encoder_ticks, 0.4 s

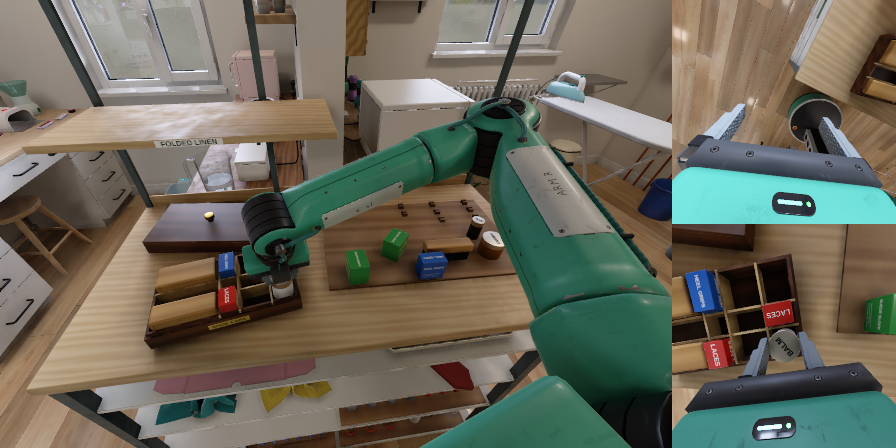R joints 102 29 -106 118 -105 78 96, 533 -73 85, 34 -4 -94, -8 -100 1, 43. L joints 139 68 -123 103 109 -98 32, 513 439 267, 0 0 -100, 0 -100 0, 110. Torso joints 618. Base. Head -23 39. Camera 134 -31 540, 71 -30 -63, -38 -92 0
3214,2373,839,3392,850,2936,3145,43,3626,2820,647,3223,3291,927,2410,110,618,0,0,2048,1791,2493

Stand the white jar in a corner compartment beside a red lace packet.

3203,2372,833,3391,836,2930,3149,34,3626,2820,647,3223,3291,927,2410,110,618,0,0,2048,1791,2493
